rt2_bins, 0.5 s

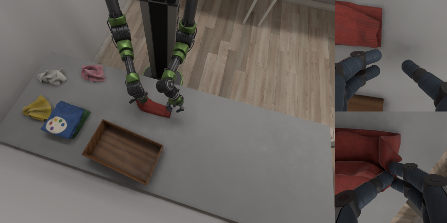R 437 -16 838, -47 -31 -83, -53 -65 55, 0, tips 0 -6 145, 12 6 147, -12 5 147. L 514 241 882, 18 -1 -98, 4 100 0, 26, tips 0 22 146, 12 -21 147, -12 -21 147. Base. Camera 870 273 1835, -33 -7 -94, -23 97 1

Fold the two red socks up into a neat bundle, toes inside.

0 129 129 128 125 130 128 255 128 121 132 128 134 131 128 134 131 128 128 128 128 128 128 202 128 128 128 128 128 128 128 128 128 128 128 128
